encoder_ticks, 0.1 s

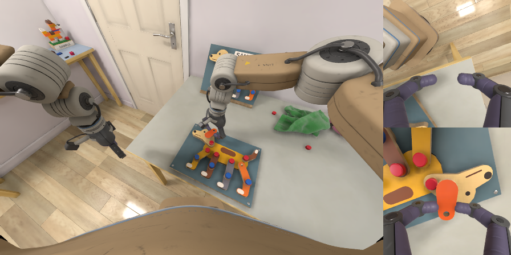R joints 97 1 -111 73 -71 11 125, 429 -91 61, 0 0 -100, 79 61 0, 22, tips 0 -20 129, 0 18 130. L joints 116 41 -117 129 -70 7 41, 314 274 121, 0 0 -100, 70 71 0, 31, tips 0 24 130, 0 -23 131. Torso joints 474. Base. Head 0 53. Camera 99 5 554, 59 0 -81, 0 -100 0
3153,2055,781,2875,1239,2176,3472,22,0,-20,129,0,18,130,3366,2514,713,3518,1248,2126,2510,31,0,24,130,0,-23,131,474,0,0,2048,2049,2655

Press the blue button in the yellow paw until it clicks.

3153,2061,782,2881,1241,2173,3472,7,0,-11,125,0,4,123,3366,2508,715,3518,1248,2128,2516,31,0,24,130,0,-23,131,474,2,4,2065,2050,2655
